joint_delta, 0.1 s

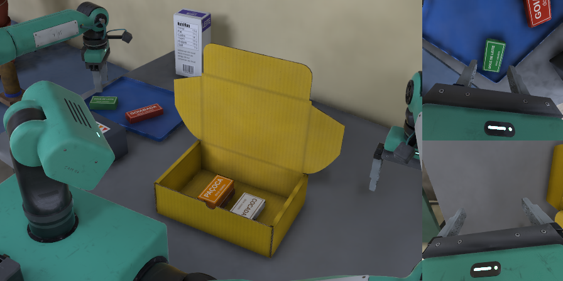R joints -3 122 20 100 125 -98 19, 453 -481 217, 0 0 -100, 0 100 0, 110. L joints 122 46 -123 67 -66 89 -49, 691 443 87, 1 0 -100, -90 -44 -1, 59. Torso joints 571. Base. Camera -353 -522 838, 72 40 -57, 49 -87 0

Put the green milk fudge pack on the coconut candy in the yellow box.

R499500500500500500500500 L489506494514497479506506 B500500500
